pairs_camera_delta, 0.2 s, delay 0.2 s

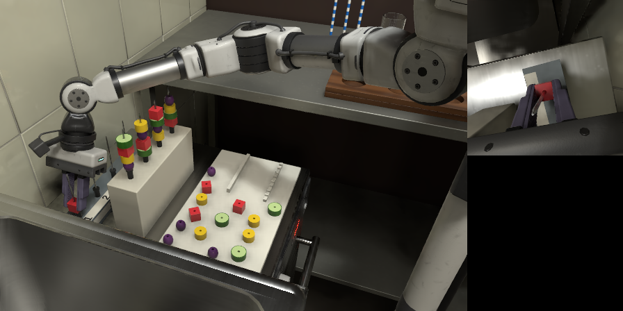R -327 97 856, -14 95 28, -94 -22 27, 21. Base. Camera 664, 1 -81 -59

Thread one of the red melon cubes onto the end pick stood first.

position x=+0 y=+1 z=+1 rotation rx=+0.1 ry=+0.1 rz=+0.0 grip=+12 | base forward=+0 left=+0 turn_left=+0.0
